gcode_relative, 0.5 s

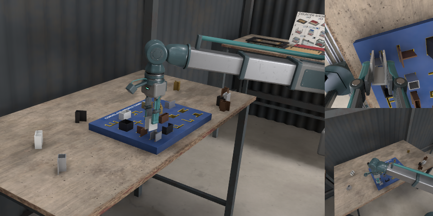R 649 491 962, 0 1 -100, 97 -25 0, 21. Base. Camera -9 1518 1465, 48 -80 -36, -84 -54 6

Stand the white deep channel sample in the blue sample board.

G91 G1 X56.8 Y-81.5 Z-0.5 A0.0 B-0.1 C-44.8 S0.0
